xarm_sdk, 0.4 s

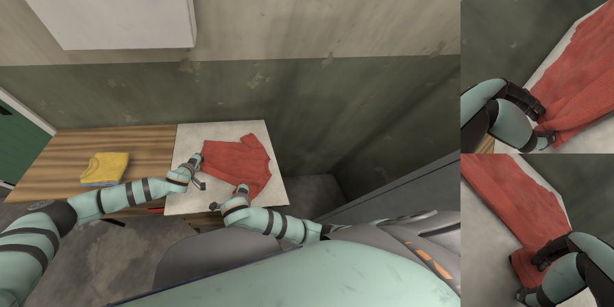R 287 -118 14, 5 -4 -100, 81 -58 6, 35, tips 12 16 105, 18 63 105, 3 63 105. L 468 20 24, 30 -14 -94, -86 39 -33, 24, tips 12 -21 104, 18 -57 105, 3 -58 105. Base. Head -14 52. Camera 90 -18 622, 56 -15 -82, -24 -97 1
right.set_servo_cartesian([287.2, -117.8, 14.0, 176.4, 0.2, 54.6])
right.set_gripper_position(371)
right.move_thumb(12.5, 15.5, 104.7)
right.move_index(17.6, 63.3, 104.9)
right.move_middle(3.4, 63.3, 104.7)
left.set_servo_cartesian([468.3, 19.5, 23.8, -160.7, 0.0, -114.5])
left.set_gripper_position(254)
left.move_thumb(12.2, -21.0, 104.4)
left.move_index(17.6, -57.4, 105.2)
left.move_middle(3.3, -57.9, 105.1)
base.move(0.0, 0.0, 0.0)
head.move(-13.9, 52.0)

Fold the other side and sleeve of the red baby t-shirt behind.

right.set_servo_cartesian([287.4, -118.1, 12.5, 176.2, 0.3, 54.6])
right.set_gripper_position(372)
right.move_thumb(12.7, 15.5, 104.8)
right.move_index(17.7, 62.8, 104.9)
right.move_middle(3.4, 63.2, 104.8)
left.set_servo_cartesian([467.6, 19.3, 18.1, -157.9, -0.1, -114.6])
left.set_gripper_position(258)
left.move_thumb(12.2, -21.1, 104.4)
left.move_index(17.7, -57.7, 105.5)
left.move_middle(3.3, -58.2, 105.5)
base.move(0.0, -0.2, 0.0)
head.move(-13.9, 51.9)
